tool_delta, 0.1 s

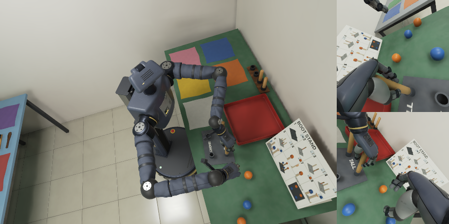R 70 1236 331, 0 100 0, 81 0 59, 45, tips 15 17 124, 24 77 125, 6 77 125, -10 40 66, -21 39 60. L 84 1355 516, 0 100 1, -66 0 75, 15, tips 16 -28 125, 24 -56 125, 7 -60 125, -10 -43 56, -22 -42 51. Base. Camera 1489, -18 84 51, 98 21 0

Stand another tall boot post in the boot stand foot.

R500500500500500500499i500500500m500500500r500499500l500500499 L500500498500500500486t501482495i499507497m500507497r500500500l500500500 B500500500
